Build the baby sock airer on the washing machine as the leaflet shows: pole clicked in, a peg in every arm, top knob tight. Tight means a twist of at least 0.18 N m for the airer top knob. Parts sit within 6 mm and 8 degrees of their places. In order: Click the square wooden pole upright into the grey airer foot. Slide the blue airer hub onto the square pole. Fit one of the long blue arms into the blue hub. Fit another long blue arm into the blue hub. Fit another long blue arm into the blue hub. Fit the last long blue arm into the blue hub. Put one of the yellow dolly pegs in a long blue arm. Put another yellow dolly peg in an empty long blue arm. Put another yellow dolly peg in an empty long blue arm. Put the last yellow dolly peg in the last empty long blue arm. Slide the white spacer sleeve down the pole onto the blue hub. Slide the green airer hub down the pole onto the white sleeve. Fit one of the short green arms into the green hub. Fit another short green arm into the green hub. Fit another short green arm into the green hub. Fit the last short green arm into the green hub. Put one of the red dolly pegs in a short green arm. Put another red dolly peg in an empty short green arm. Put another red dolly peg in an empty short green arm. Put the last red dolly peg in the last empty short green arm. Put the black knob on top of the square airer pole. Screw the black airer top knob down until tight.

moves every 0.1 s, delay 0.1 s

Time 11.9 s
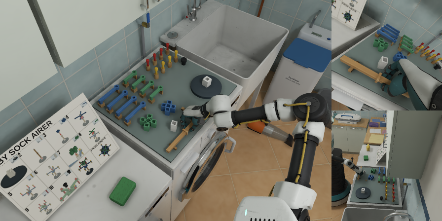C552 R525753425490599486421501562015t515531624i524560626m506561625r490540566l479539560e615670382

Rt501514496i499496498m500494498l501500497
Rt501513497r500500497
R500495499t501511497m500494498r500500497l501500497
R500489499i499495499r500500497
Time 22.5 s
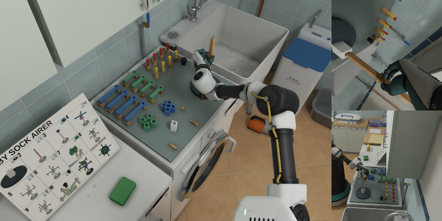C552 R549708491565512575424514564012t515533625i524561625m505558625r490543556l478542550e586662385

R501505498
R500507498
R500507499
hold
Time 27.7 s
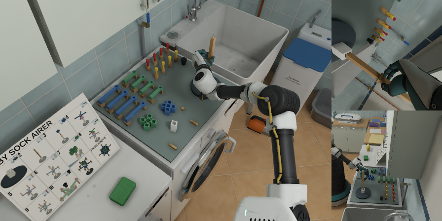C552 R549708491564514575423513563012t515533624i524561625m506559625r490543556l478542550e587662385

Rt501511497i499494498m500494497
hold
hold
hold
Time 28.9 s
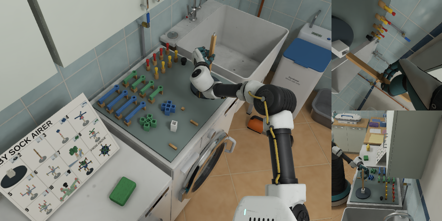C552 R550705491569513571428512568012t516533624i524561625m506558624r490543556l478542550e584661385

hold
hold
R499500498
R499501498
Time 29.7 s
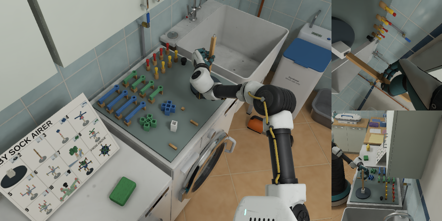C552 R550707491569513571428512568012t516533624i524561625m506558624r490543556l478542550e584662385

R500504499
R500504498
hold
R501500498
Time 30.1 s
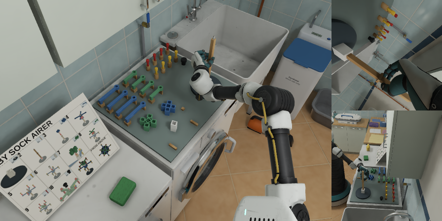C552 R550710491569513571428511568012t516533624i524560625m506558624r490543556l478542550e583663385

hold
hold
hold
R500504498500497500500t501520493i499491497m500492496r500500501l501499501
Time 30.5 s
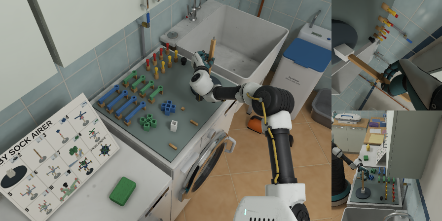C552 R550710491569513571428511568012t516533624i524560625m506558624r490543556l478542550e583663386

R501510497500494500500t503530487i498486494m499487493
R502514497500492500500t503533486i497484494m499485493l500500501
R502513498500493500500
R501511498500495500500r500500499l500501500
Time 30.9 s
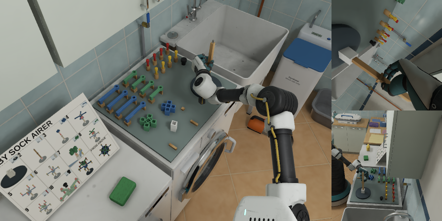C552 R550715491563513576423511562010t515534624i523560625m505558624r490543557l478541552e587665386

R500508498m500485492
R500506498l500500499
R500506498
R501507499
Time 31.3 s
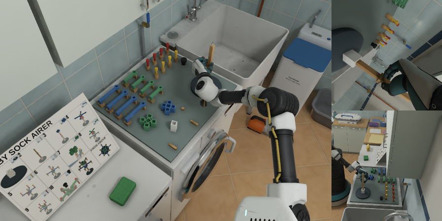C552 R550718490561513578421511560010t515534624i523560625m506558625r490543556l478542551e588667387

R501509499
R501511499
R501513499
R501515499t506533484i499485494m500485493
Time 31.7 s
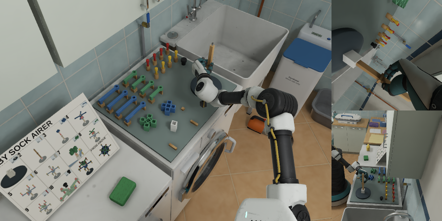C552 R550719490561512578421510560010t513534624i522560625m506558625r490543556l478542551e587668387

R501516499
hold
hold
R500511499t506530487i499487495m498487494
R500507498t505524490i500490496m498490495
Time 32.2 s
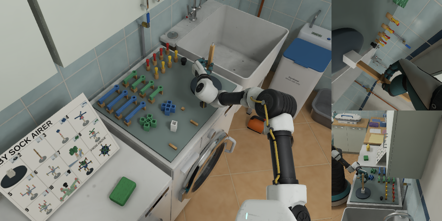C552 R550719490561511578421509560010t512534624i522559625m508558625r490543556l478542551e587669388

R500504499t505520492i500492497m498492496
R500501499t504517494i501494498m499493497
R501499498t504516496i501495499m499495498
R501497498t503514496i501496499m500496498
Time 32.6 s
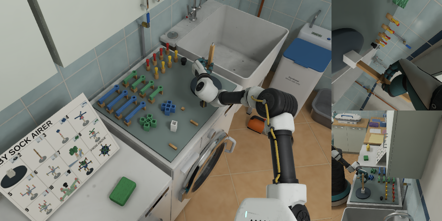C552 R550719491561513578421511560011t513533624i522559625m506558624r490543556l478542551e587668387

R501495498t502513497i500496499
R500494498t500512497m500496499
R500494498t500511497
Rt499510497i500496499m500497499
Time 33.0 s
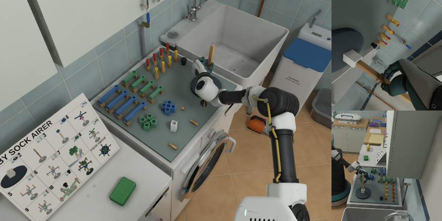C552 R550718490561514578421512560012t515533625i523560625m507559625r490543556l478542551e589667387

hold
Rt498510497
Ri499495498
Rt498505499i499498499m500498499
R500496498t499500500i500500501m500499500
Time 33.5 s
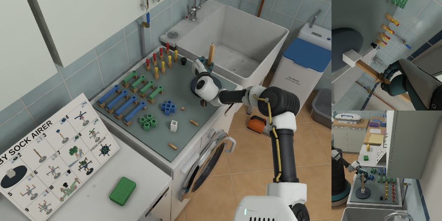C552 R550718490561514578421512560012t516533625i524561625m507559625r490543556l478542551e589667387

Rt500498500i500502500m500502500
R499498497t500496500i500504500m500504500
R496498494t500490499i500510499m500512499r500499502l500499501
R492498487m500510500r500497503l501497503
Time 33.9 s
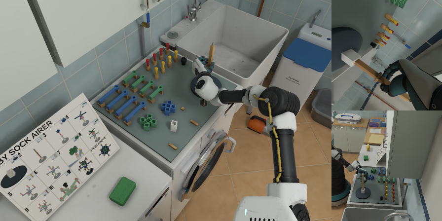C552 R549717490561513578421511560019t516529625i524564626m507563625r490543556l478542551e589666387

R489497483t500494500i500505500m499507500r500498506l500499504
R488497482499500502500t500499500r500499504l501499503
R491499484498501506500l501500505
R495503488497503510500r500500502
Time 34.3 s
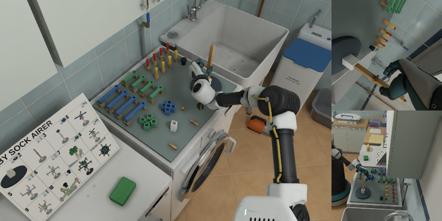C552 R545717484561515578420510560035t515522624i524571625m506572625r490540561l478540555e588664386

R499507490496503513500l500500504
R500507491496503513500r500500502l500500502
R501506492496503512500r500500502
R500503494497502509500r500500502
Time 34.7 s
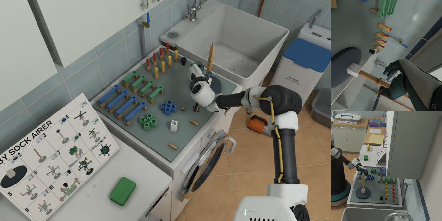C552 R544720481560530574422500563034t515522624i524571626m506572625r490540564l478539559e589663385

R500501496498501505500r500500502
R500499497
hold
hold
hold
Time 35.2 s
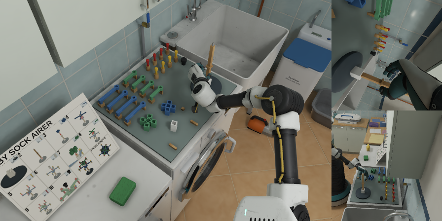C552 R544722480559535573423497564034t515522624i524571626m506572625r490540566l479539560e590662385

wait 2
B506500500
B516500499
B527500499
R496502502500500500500 B534501499
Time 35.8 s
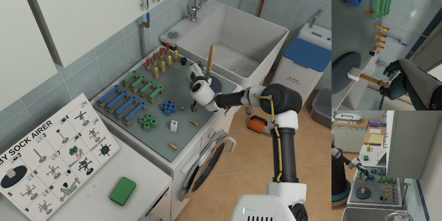C552 R542721482559535573423497564034t515522624i524571626m506572625r490540566l479539560e587662387

B538501499
B537501499
B531500499
B523500499
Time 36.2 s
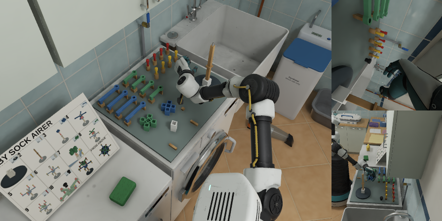C552 R528722493559535572423497564034t515522624i524571626m506572625r490540566l479539560e575663396

R504495496 B512500500
hold
hold
hold
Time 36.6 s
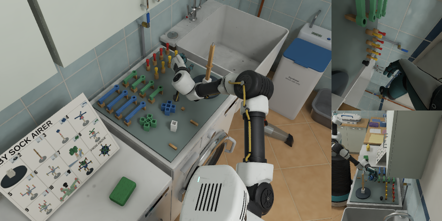C552 R526721495559535572423496564034t515522624i524571626m506572625r490540566l479539560e572662400

hold
hold
hold
hold
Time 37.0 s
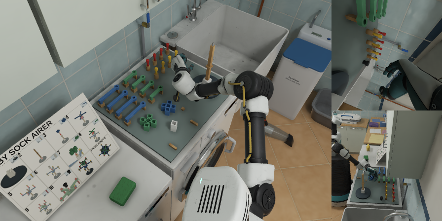C552 R525722495559536572423497564034t515522624i524571626m506572625r490540566l479539560e571662400

hold
hold
hold
R500498498t500499500i500501500m500501500
R499499495499501504500t500487500i500513500m500513500
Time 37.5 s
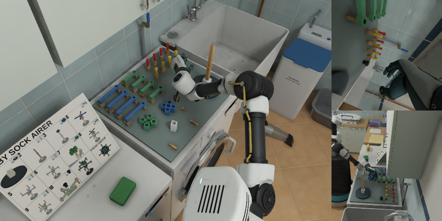C552 R526722495559535572423497564034t515522624i524571626m506572625r490540566l479539560e571662400

R497500492498503508500t500475500i500525500m500524500
R495501489496505512500
R494502486495506514500
R493503484495506516500
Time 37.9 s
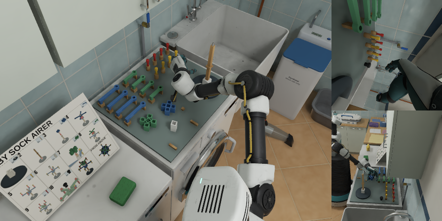C552 R524723492558545568427490568081t515500625i524595626m506594625r490540566l479539560e571661400

R494504483495507517500m500501500
R494504484494507517500
R493504484494507517500
R493503484494507517500
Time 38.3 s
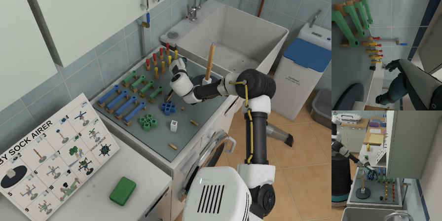C552 R521726486551563558438480576084t515497624i524596626m506596625r490540566l479539560e571659398

R493503483494507517500
R494504483494507517500
R494504484494507517500
R494504484494508517500
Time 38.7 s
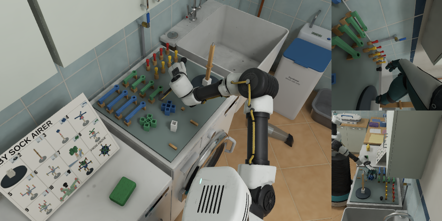C552 R518729479539579548451473583084t515497624i524596626m506596625r490540566l479539560e572657397

R493503484494508517500
R493503484494508516500
R494504484494507516500
R493504484493507516500
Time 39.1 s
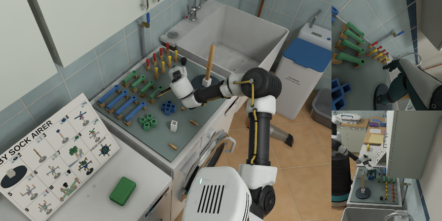C552 R515732473524590537467471590084t515497624i524596626m506596625r490540566l479539560e574655396

R493504484493508516500
R493503484493508516500
R493503484493508516500
R493503484493508516500
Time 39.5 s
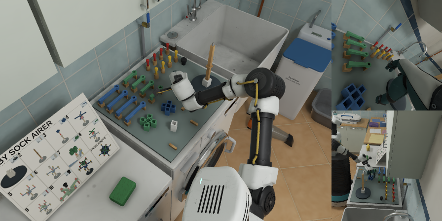C552 R511734466506596526483475595084t515497624i524596626m506596625r490540566l479539560e577655396

R494504484493508516500
R494504485493508516500
R494504486493508516500
R494504486493508516500
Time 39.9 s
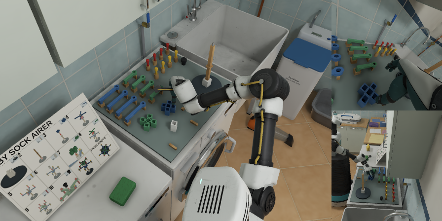C552 R508737460486598517500483599084t515497624i524596626m506596625r490540566l479539560e580656395

R494503487493508515500
R495503488493508515500
R496503491493508514500
R498503493494506511500
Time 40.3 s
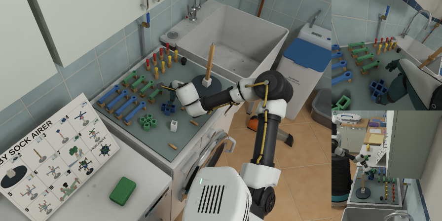C552 R505739455467594510513494599084t515497624i524596626m506596625r490540566l479539560e585659396

R499501495496504507500
R499499497498502504500
hold
hold
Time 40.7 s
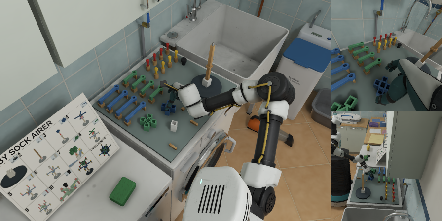C552 R504740454459591507519501598084t515497624i524596626m506596625r490540566l479539560e587661396

hold
R500508498
R500517498501501500500
R500522498
R500521499
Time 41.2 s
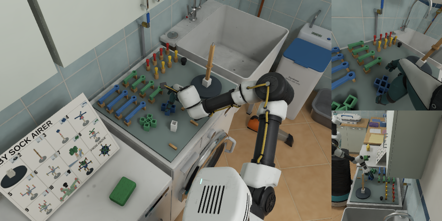C552 R504743454459591508519500598084t515497624i524596626m506596625r490540566l479539560e586662397

R500518499
R501514499
R501507498
hold
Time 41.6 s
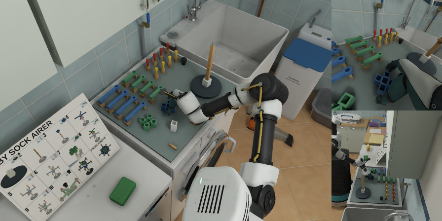C552 R504751454459591508520500598084t515497624i524596626m506596625r490540566l479539560e583665399

R500499498
hold
hold
Rt500506500i500496500m500495500
hold
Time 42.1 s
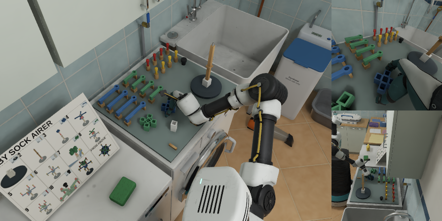C552 R504753454459591508520500598084t515497624i524596626m506596625r490540566l479539560e583666399

Rt499505500i500496500m500495500
Rt499505500i500496500m500495500
Rt500505500i500496500m500495500
Rt500505500i500496500m500495500
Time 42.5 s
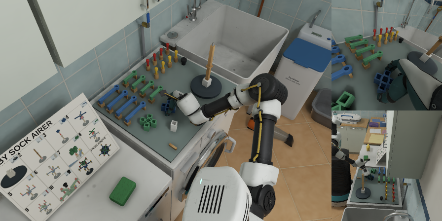C552 R504753454459591508520500598069t515505624i524590626m506589625r490540566l479539560e583666399

Rt500504500i500496500m500495500
Rt500499500i500496500m501500500
Rt500499500i500495500m500501500
Rt500503500i499500500m500498500
Rt500509500i500499500m500496500r500500499l500500499
Rt501514500i500497500m500494499r500500497l501500497
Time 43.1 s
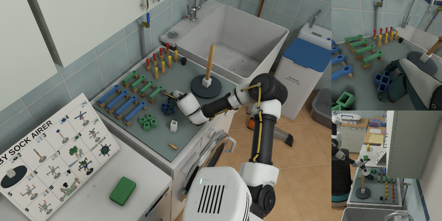C552 R504753454459591508520500598065t515507624i523586626m506586625r490540566l479539560e583666399

R500495499i500495500
R500490499i499494500m500493499r500500497l501500497
R500483499r500500497
R500477498l500500498
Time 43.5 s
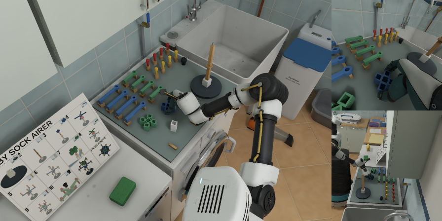C552 R504751454459591508520500598063t515509625i524586626m507586625r490540562l479539556e583665399

R500476498t500512499i500494500r500500497l500500498
R500477499
R500483499r500501497l500501498
hold
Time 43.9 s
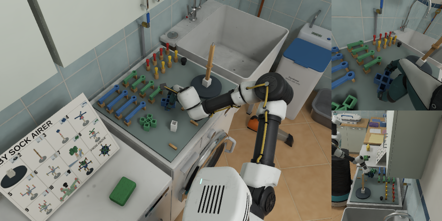C552 R504742454459591508520500598062t515509624i524586626m507586625r491540559l479540554e586662397

hold
Rr499501499l500501498
hold
R501496499
R503487502501502500500r500501499
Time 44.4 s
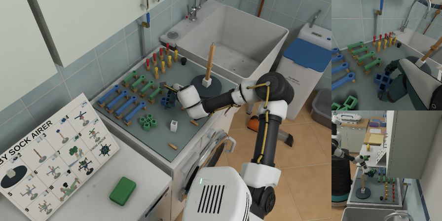C552 R504741454459591508520500598062t515509624i524586626m507586625r490542557l478541551e587662397

R506477506501504500500
R510466512502506499500
R515460517502507499500
R519457520502508500500
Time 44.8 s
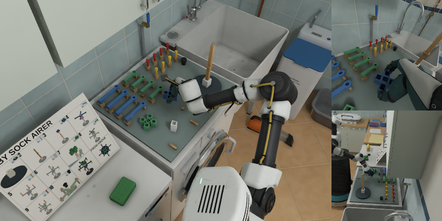C552 R507732458460591512525498597062t515509624i524586626m507586625r490542556l478541551e588659395

R521456522502508500500
R522457523502507500500
R523457523503508499500
R524457522503508499500
